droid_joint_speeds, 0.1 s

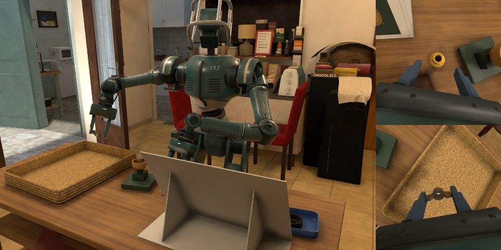R joints 63 66 -62 110 -117 75 -6, 517 -319 180, 47 2 -88, 66 -67 34, 51. L joints 48 27 -59 101 -145 80 41, 532 74 84, 48 -16 -86, -31 -95 0, 72. Torso joints 411. Base. Camera 1474 671 598, -84 -47 -28, -48 87 -2

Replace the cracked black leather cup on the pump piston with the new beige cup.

[0.00, 0.00, 0.00, -0.01, 0.00, 0.00, 0.00, 0.63, -0.04, -0.11, -0.06, -0.33, -0.08, -0.24, -0.09, 0.60, 0.000, 0.000, 0.000, 0.00]
